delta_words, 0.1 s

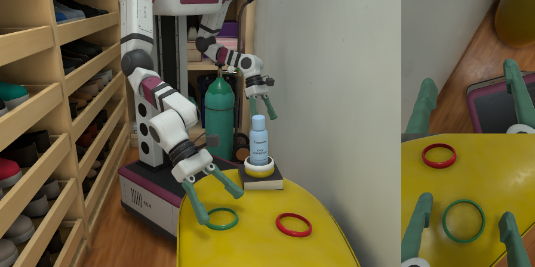R 40 415 621, 58 65 -48, -67 5 -74, 100. L 231 422 1191, 25 88 -41, -71 -13 -69, 100. Camera 906, 0 37 93, 100 1 0

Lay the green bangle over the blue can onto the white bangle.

R down 16 close 4 L right 0
